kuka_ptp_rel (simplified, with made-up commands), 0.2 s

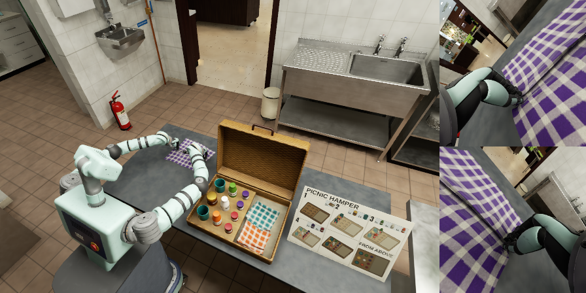R joints 90 35 -70 60 73 -71 72, 727 -103 813, 0 0 -100, 100 0 0, 0, tips 13 31 105, 19 41 105, 4 41 106. L joints 86 35 -62 62 68 -73 71, 729 113 814, 2 -1 -100, -100 0 -2, 0, tips 14 -31 106, 19 -41 105, 5 -34 103. Torso joints 149. Base. Camera -125 -732 1944, 62 36 -70, 47 -88 -5

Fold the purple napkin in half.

R: PTP_REL {A1 0.00, A2 0.07, A3 -0.01, A4 0.15, A5 -0.02, A6 -0.05, A7 0.10}
L: PTP_REL {A1 0.54, A2 -0.04, A3 0.39, A4 -0.62, A5 1.80, A6 -0.90, A7 -1.39}
L: SET_thumb({thumb_x -0.2, thumb_y 10.2, thumb_z 4.0})
L: SET_index({index_x 1.0, index_y -8.1, index_z 3.5})
L: SET_middle({middle_x -0.2, middle_y -6.8, middle_z 2.0})
